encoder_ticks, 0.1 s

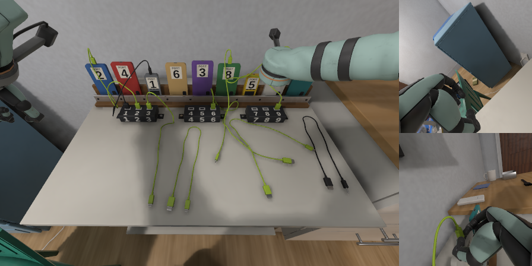R joints 124 53 -117 83 -159 88 -22, 759 -283 162, 87 0 -49, 0 -100 0, 2, tips 17 28 91, 15 48 91, 5 38 53. L joints 156 84 -122 122 -133 140 -90, 444 325 213, 0 -1 -100, 0 -100 1, 15, tips 14 -20 90, 14 -59 92, 5 -37 62. Torso joints 119. Base. Head 0 33. Camera 237 1 434, 64 0 -77, 0 -100 0
3454,2656,711,2996,237,3053,1798,2,17,28,91,15,48,91,5,38,53,3818,2999,659,3436,532,3636,1020,15,14,-20,90,14,-59,92,5,-37,62,119,0,0,2048,2047,2423

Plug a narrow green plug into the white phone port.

3446,2649,712,2986,237,3049,1800,0,15,45,81,19,32,80,5,38,53,3818,2997,659,3433,533,3636,1019,15,15,-21,90,15,-59,91,5,-37,62,118,0,0,2048,2047,2423
